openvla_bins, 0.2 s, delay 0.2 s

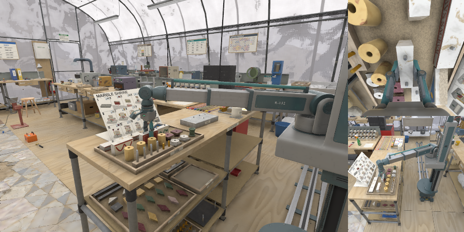R -137 99 1016, 1 96 27, -75 -17 64, 30. Base. Camera 1294, 0 -96 -27

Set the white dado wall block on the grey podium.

123 93 128 128 129 128 50 128 128 128
